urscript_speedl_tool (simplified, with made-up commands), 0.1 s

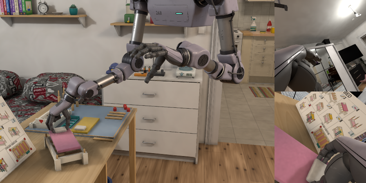R -371 575 1330, 0 100 0, -89 0 -45, 50, tips 15 14 124, 23 78 125, 5 78 125, -12 43 55, -28 40 51. L 10 202 961, -77 54 -34, 41 83 39, 96, tips 15 12 123, 26 -105 124, 5 -106 125, -16 -106 122, -40 -102 103. Base. Camera 679, 0 28 96, 100 0 0

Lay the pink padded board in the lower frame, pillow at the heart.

right: speedl(in_tool([-0.002, 0.004, 0.001, 0.00, 0.00, 0.00]), a=5)
right: rq_move(162)
right: set_thumb([0.000, 0.000, 0.000])
right: set_index([0.000, 0.000, 0.000])
right: set_middle([0.000, 0.000, 0.000])
right: set_ring([0.000, 0.000, 0.000])
right: set_little([0.000, 0.000, 0.000])
left: speedl(in_tool([0.000, 0.000, 0.000, 0.00, 0.00, 0.00]), a=5)
left: rq_move(0)
left: set_thumb([0.000, 0.000, 0.000])
left: set_index([0.000, 0.000, 0.000])
left: set_middle([0.000, 0.000, 0.000])
left: set_ring([0.000, 0.000, 0.000])
left: set_little([0.000, 0.000, 0.000])
set_base([0.000, 0.000, 0.00])
